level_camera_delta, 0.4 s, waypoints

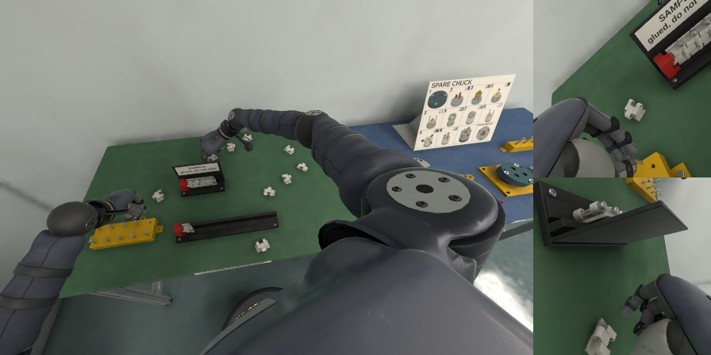R -233 612 571, -33 87 37, -74 0 -67, 33, tips 15 14 124, 15 80 125, 6 43 74, -10 40 66, -22 39 60. L -398 560 272, -4 100 1, 17 2 -99, 0, tips 15 -38 124, 24 -54 126, 6 -52 126, -10 -41 60, -22 -40 55. Base. Head -39 54. Camera 651, 0 81 59, 100 0 0

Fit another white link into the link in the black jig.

R495513507500501501492t500505500i500495500m500500500r500500500l500500500 L500500500500500500501t501495499i499504499m500502499r500500500l501500500 E501500
